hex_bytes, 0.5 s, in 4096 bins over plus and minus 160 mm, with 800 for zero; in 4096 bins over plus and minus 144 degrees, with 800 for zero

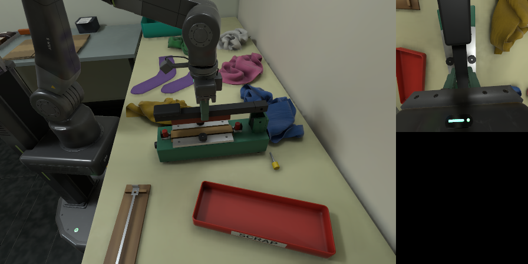R 2 382 459, 0 100 0, -10 0 100, 25. Base. Camera 529, -3 71 71, 100 4 0

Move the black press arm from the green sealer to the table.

820D3D7BE800800800FE4800800800
